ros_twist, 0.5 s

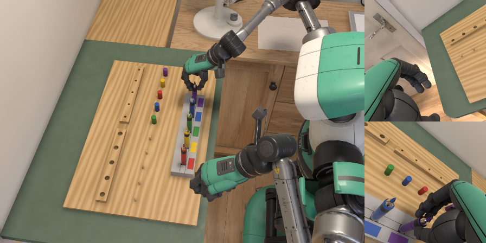R 486 -200 116, 1 0 -100, 100 -8 1, 11, tips 15 33 125, 24 59 127, 7 59 126, -10 40 66, -21 39 59. L 381 248 280, 0 -1 -100, -99 -15 1, 42, tips 15 -18 124, 23 -75 125, 6 -75 125, -10 -40 66, -21 -39 59. Base. Camera 387 698 1121, 9 -59 -80, -99 -15 0

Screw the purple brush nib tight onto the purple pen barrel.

right_twist: {linear: {x: 0.000, y: 0.000, z: 0.000}, angular: {x: 0.00, y: 0.00, z: -0.71}}
right_gripper: {position: 0.000}
right_thumb: {thumb_x: 0.004, thumb_y: 0.028, thumb_z: -0.010}
right_index: {index_x: -0.003, index_y: -0.010, index_z: -0.006}
right_middle: {middle_x: -0.002, middle_y: -0.009, middle_z: -0.006}
right_ring: {ring_x: 0.000, ring_y: 0.000, ring_z: -0.005}
right_little: {little_x: 0.001, little_y: 0.000, little_z: -0.007}
left_twist: {linear: {x: 0.000, y: 0.000, z: 0.000}, angular: {x: 0.00, y: 0.00, z: 0.00}}
left_gripper: {position: 0.042}
left_thumb: {thumb_x: 0.000, thumb_y: 0.000, thumb_z: 0.000}
left_index: {index_x: 0.000, index_y: 0.000, index_z: 0.000}
left_middle: {middle_x: 0.000, middle_y: 0.000, middle_z: 0.000}
left_ring: {ring_x: 0.000, ring_y: 0.000, ring_z: 0.000}
left_little: {little_x: 0.000, little_y: 0.000, little_z: 0.000}
cmd_vel: {linear: {x: 0.000, y: 0.000}, angular: {z: 0.000}}
